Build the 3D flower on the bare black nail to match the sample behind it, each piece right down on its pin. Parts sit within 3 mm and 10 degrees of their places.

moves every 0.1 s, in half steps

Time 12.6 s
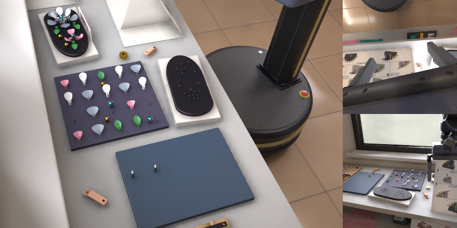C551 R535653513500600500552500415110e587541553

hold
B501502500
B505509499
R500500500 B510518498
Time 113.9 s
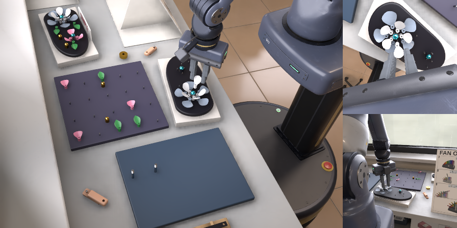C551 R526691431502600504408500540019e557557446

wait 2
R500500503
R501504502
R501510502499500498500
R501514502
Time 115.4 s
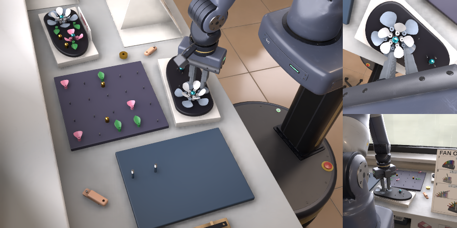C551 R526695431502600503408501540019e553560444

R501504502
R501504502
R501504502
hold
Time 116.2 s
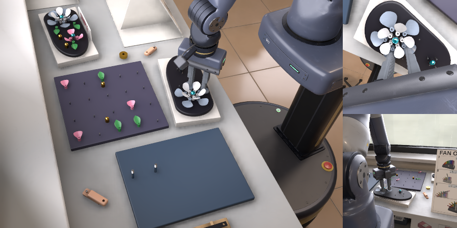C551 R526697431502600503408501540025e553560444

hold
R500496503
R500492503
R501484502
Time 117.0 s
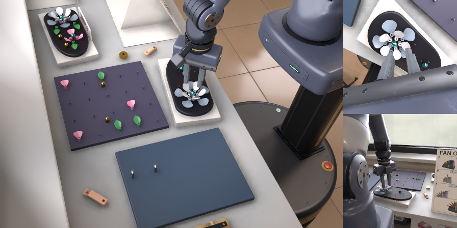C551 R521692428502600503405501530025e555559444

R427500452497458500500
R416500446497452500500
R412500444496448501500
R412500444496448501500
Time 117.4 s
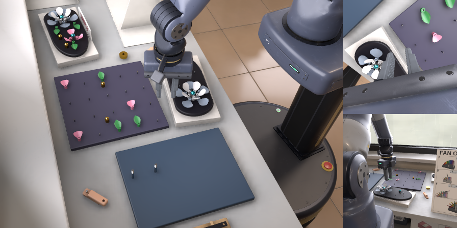C551 R503692415501600501400501494025e548566440

R415500444497450503500
R426500451497458503500
R443502465498468501500
R466512479498480501500
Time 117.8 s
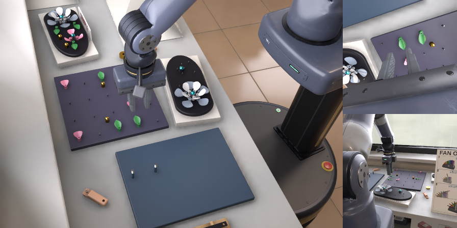C551 R488693405500600500406500465025e541575435

R488522492498492501500
R496520498
R500512500
R501504502
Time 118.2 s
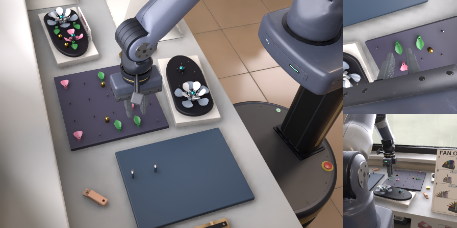C551 R487697405500600500407500463025e539579434

hold
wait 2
R503500503500498500500
R503498503
hold
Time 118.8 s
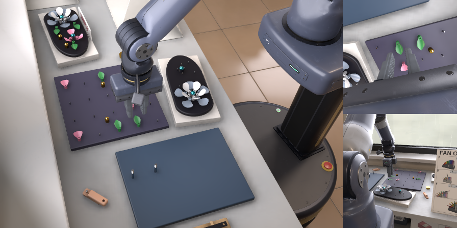C551 R487697405500600500407500463025e539579434

hold
hold
R501502502500502500500
R501506502500504500500
R503514503500506500500
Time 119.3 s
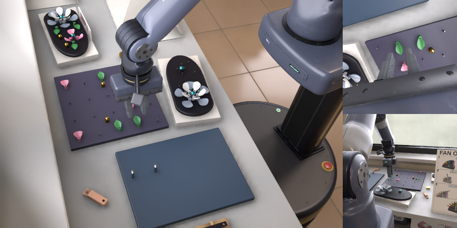C551 R487698405500600500407500464025e538579434

R503522503498506501500
R503526503
R501524502
R501516502
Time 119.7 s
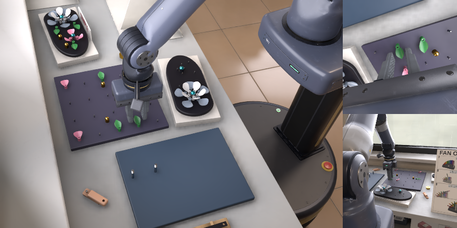C551 R487703405500600499406499467025e537582433

R501508502500500500475
R501502502
hold
hold
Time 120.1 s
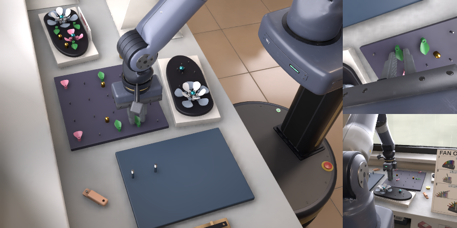C551 R487704405500600500406500467016e536583433

hold
R501492502
R501484502
R503466503
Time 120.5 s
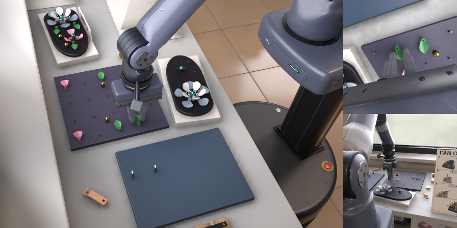C551 R487702405500600500406499467016e537582433

R508450506500502500500
R521446519502506499500
R540454534503510500500
R564470553503516500500
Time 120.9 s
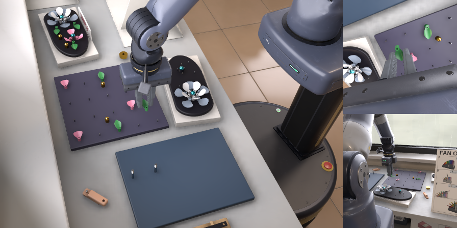C551 R494692410499600501404499472016e542573437

R579486567503520500500
R586496571503522500500
R591498575504524499500
R591498575504524499500
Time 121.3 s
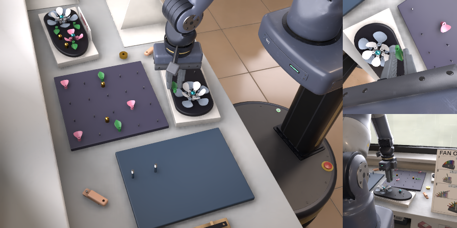C551 R512691426500600503401500489016e551562443

R586498571504522502500
R572498562504520502500
R556500547503514500500
R532504528502508499500
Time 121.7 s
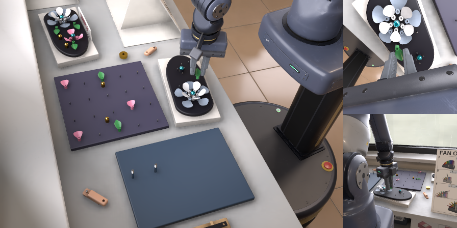C551 R526692438499600505400499502016e557556449

R513508512
R504508505
R501506502
hold
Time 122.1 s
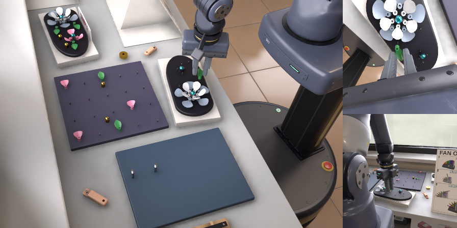C551 R527693439500600505400499503016e556557449

hold
R500500500
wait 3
R501502502500502500500
R501504502499504498500
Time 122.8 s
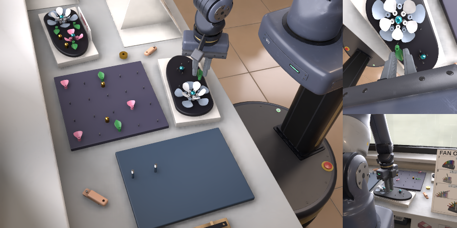C551 R527694439500600505400500504016e555557448

R501510502497504497500
R500514503497504497500
R500514503
R501512502
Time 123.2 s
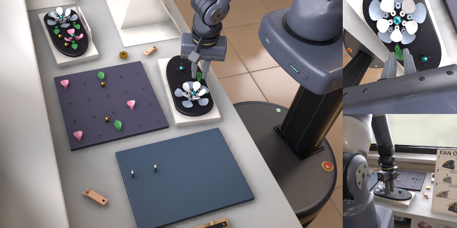C551 R527697439502600504400501506016e553559448

R501508502
R500506500
R501506502
hold
